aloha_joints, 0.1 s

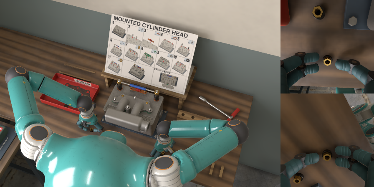R joints 79 62 -97 131 63 -67 -51, 299 -177 2, 0 1 -100, -80 60 0, 27, tips 0 -23 129, 12 22 131, -12 21 131. L joints 87 63 -103 126 -111 61 -8, 331 193 6, 0 0 -100, -8 -100 0, 27, tips 0 23 129, 12 -22 131, -12 -22 131. Torso joints 471. Base. Camera -427 -299 1531, 55 17 -82, 27 -96 -2
[1.519, 1.097, -1.804, 2.194, -1.933, 1.057, -0.144, 0.22, 0.000, 0.023, 0.129, 0.012, -0.022, 0.131, -0.012, -0.022, 0.131, 1.387, 1.076, -1.691, 2.283, 1.105, -1.162, -0.884, 0.21, 0.000, -0.023, 0.129, 0.012, 0.022, 0.131, -0.012, 0.021, 0.131, 0.471, 0.000, 0.000, 0.000]

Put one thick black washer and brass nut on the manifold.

[1.508, 1.092, -1.807, 2.188, -1.947, 1.051, -0.141, 0.22, 0.000, 0.023, 0.129, 0.012, -0.022, 0.131, -0.012, -0.022, 0.131, 1.386, 1.076, -1.691, 2.283, 1.105, -1.162, -0.884, 0.22, 0.000, -0.022, 0.130, 0.012, 0.022, 0.131, -0.012, 0.022, 0.131, 0.471, 0.000, 0.000, 0.000]
